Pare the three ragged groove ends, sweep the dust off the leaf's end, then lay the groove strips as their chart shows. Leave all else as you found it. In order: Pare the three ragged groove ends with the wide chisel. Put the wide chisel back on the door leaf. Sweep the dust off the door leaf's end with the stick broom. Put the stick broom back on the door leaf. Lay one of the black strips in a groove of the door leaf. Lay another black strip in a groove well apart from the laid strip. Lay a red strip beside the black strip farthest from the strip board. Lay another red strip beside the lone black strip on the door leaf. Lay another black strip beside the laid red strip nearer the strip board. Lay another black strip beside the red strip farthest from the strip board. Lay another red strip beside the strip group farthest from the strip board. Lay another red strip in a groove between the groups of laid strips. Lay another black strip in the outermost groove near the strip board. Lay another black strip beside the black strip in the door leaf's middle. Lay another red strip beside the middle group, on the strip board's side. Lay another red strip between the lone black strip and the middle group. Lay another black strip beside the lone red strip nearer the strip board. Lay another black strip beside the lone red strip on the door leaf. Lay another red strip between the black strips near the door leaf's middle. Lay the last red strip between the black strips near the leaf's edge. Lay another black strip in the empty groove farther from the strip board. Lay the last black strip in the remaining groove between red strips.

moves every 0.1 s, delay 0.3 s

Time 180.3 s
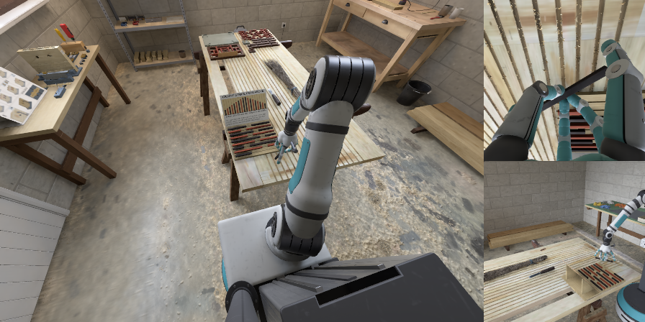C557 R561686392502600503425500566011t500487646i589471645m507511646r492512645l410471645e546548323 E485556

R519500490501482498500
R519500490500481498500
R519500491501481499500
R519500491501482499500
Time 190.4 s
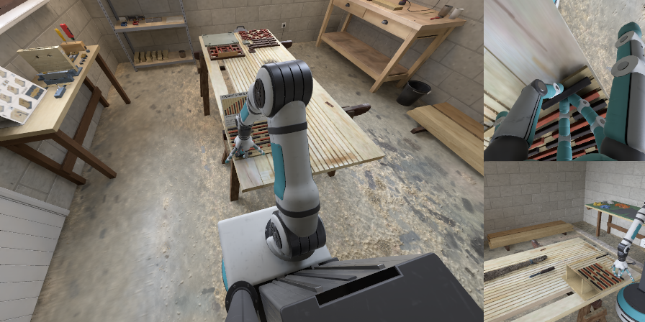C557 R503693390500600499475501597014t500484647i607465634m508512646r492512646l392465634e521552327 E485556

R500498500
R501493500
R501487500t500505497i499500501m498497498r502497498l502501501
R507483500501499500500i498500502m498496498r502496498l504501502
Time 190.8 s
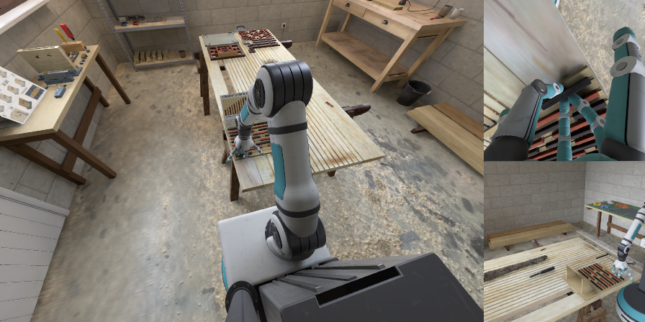C557 R503693390500600499475501597014t500484647i602467638m508512645r492512646l398466638e521552327 E485556

R518483499500497500500t500505497i496501503m498495497r503495497l505502503
R532484499500494500500t500506497i495502503m497494497r503494497l505502503
R544488499500492500500i496502503l505502503
R552492499501490499500t500507497i495502503m497494497r503494497l505502503
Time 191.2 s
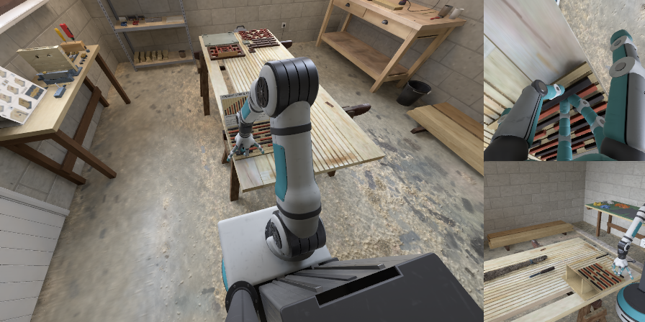C557 R505688390500600500473500596012t500486645i600467639m508512645r492512645l401468639e522549324 E485556

R555495500501488499500i495501502l505502503
R556497500500486499500
R556499499500485499500i497501501r504494496l503501502
R555501499501484498500
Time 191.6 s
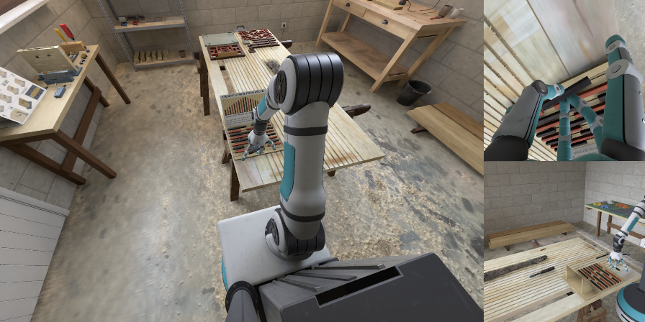C557 R524683390500600501461499592011t500486646i594470643m507511645r493511645l406470643e530546321 E485556

R555501500501483498500
R555501500501483498500
R556502499501484499500
R555502499501484499500
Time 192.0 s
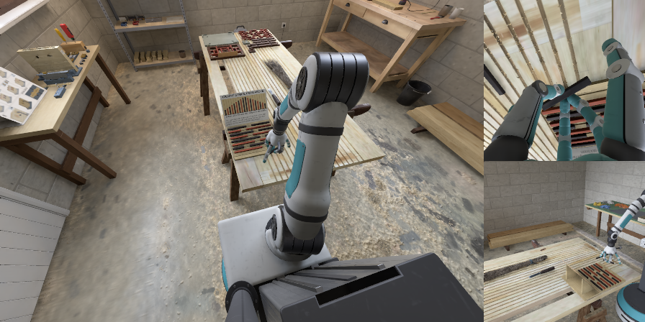C557 R548683389501600502440499580011t500486646i590471644m507511645r493511645l410471645e540545320 E485556

R555502499501483498500
R555502499501483498500
R555502499501484498500
R555501499501484498500i499500501m496494496r503494496l501500500
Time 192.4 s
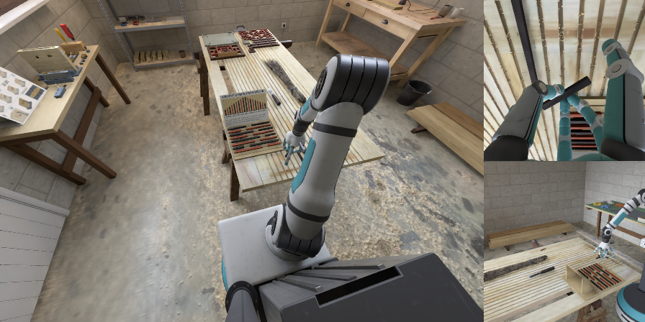C557 R572684389501600503422499563011t500486646i590471644m507511645r493511645l410471645e550547321 E485556

R555501499501483499500
R555501500501483499500
R555502500501484498500
R554502499501484498500
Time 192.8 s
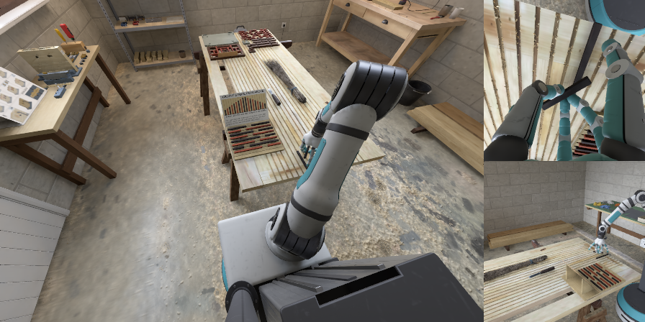C557 R596685389502600505409500542011t500486646i590471645m507511645r493511645l411471645e560550321 E485556

R554501499501483498500
R554501499501483498500
R555501499501484498500
R555501499501484499500
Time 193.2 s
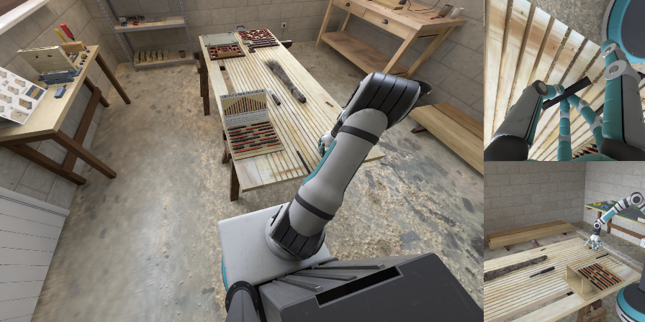C557 R620687389502600507402501518011t500486646i589471645m507511645r493511645l411471645e572556322 E485556

R554501499501483499500r502494497
R549503499501485498500
R540506499501488498500
R526508499501492499500
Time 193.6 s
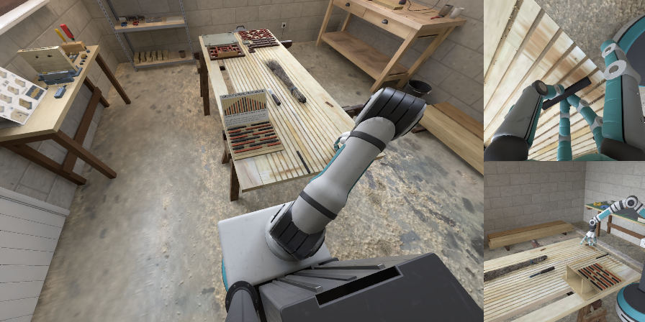C557 R644688389501600508400502492011t500486646i589471645m507511645r493511645l411471645e584566323 E485556

R512507499
R504504499501499499500
R500501499
hold
